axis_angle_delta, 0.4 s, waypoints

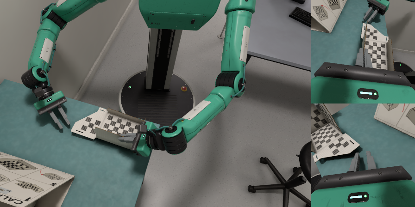R 528 -445 29, 67 51 -55, 60 -80 -1, 20. L 614 -207 93, -26 -80 -54, -95 31 0, 1. Camera 962 -167 879, -53 9 -84, 3 100 9

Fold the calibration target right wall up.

right position: 0.8 2.4 0.0; rotation: 0.48 0.62 -0.61 0.2
left position: 0.0 -0.2 -0.2; rotation: 0.89 -0.46 -0.02 0.8; gripper: 0.0
